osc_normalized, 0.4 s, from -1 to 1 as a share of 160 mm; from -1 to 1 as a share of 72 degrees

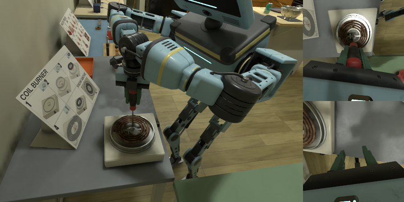R 403 -143 159, 0 1 -100, 2 -100 -1, 50. L 503 48 240, 0 0 -100, -79 61 0, 29. Base. Camera 762 506 681, -46 -61 -64, -84 54 8

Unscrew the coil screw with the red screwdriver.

[0.000, 0.000, 0.000, 0.000, 0.000, 0.000, 0.09, 0.002, 0.007, -0.042, 0.000, 0.001, 0.006, 0.99, 0.000, 0.000, 0.000]
